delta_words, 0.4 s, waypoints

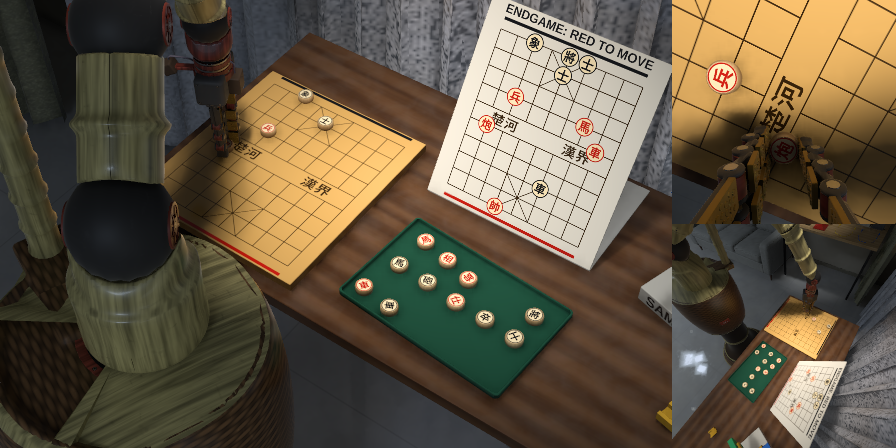R -246 1407 1462, 0 100 0, -15 0 -99, 28. Base. Camera 1449, -2 75 67, 100 3 0

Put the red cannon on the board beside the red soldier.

R down 2 tipaway 0 open 12 B500500500
